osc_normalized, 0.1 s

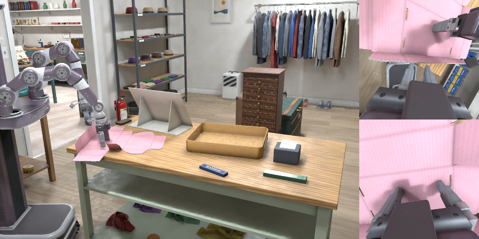R 522 -40 796, 10 0 -99, -1 -100 0, 94. L 393 102 870, 20 -41 -89, -8 -91 41, 28. Base. Camera 1036 -1930 1514, -3 95 -30, 100 3 -2

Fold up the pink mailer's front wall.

[0.000, 0.000, 0.000, 0.000, 0.000, 0.000, -1.00, 0.103, 0.046, 0.025, 0.044, 0.011, 0.005, -0.15, 0.000, 0.000, 0.000]
